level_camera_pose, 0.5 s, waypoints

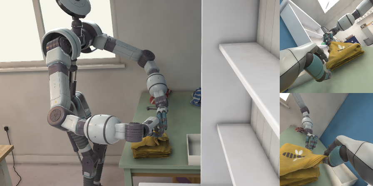R 41 748 1353, 32 84 44, 49 -55 68, 0, tips 23 53 153, 31 70 156, 4 59 154. L 85 846 1598, 2 72 -70, -3 70 72, 41, tips 22 -27 153, 30 -88 155, 6 -89 154. Base. Camera 1685, -2 35 94, 100 7 0
R510687588532584544549445568000t500500500i500500500m500500500 L521711650502572430497570572041t500500500i500500500m500500500 B500500500

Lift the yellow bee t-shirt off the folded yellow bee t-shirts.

Rt502530486i497477490m502492495 L521715641502572431497569572041
